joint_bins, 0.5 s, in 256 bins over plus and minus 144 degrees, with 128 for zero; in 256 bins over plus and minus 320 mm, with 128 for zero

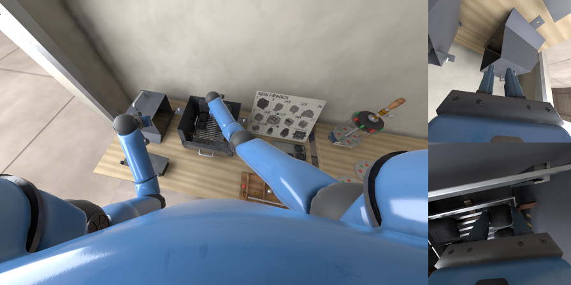R joints -18 44 41 -16 -84 -145, 670 -85 150, 11 -25 -96, -27 -94 21, 49. L joints 13 7 125 2 -91 -2, 555 316 316, 63 11 -77, -17 99 0, 26. Torso joints 718. Base. Camera 96 -4 905, 48 -3 -88, -6 -100 0

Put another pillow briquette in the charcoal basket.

128 128 128 128 128 128 172 128 128 128 128 128 128 69 128 128 128 128
